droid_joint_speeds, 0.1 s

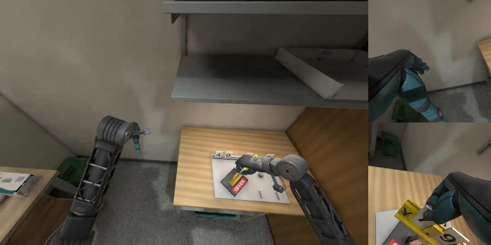R joints -19 36 24 129 60 -80 -22, 394 -362 254, 2 1 -100, 86 52 2, 0, tips 15 40 124, 20 54 125, 4 53 124, -14 51 123. L joints 49 9 -31 97 14 -101 32, 619 89 391, 0 0 -100, -100 0 0, 96, tips 15 12 123, 21 -106 124, 4 -106 125, -13 -107 122. Torso joints 514. Base. Camera 237 -22 859, 67 -19 -72, -28 -96 0

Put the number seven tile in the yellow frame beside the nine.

[0.00, 0.00, 0.00, 0.00, 0.00, 0.00, 0.00, 1.00, 0.000, -0.051, 0.011, 0.000, 0.040, 0.010, 0.002, 0.020, 0.000, 0.000, 0.000, 0.000, 0.00, 0.00, 0.00, 0.00, 0.00, 0.00, 0.00, 0.00, 0.000, 0.000, 0.000, 0.000, 0.000, 0.000, 0.000, 0.000, 0.000, 0.000, 0.000, 0.000, 0.000, 0.000, 0.000, 0.00]
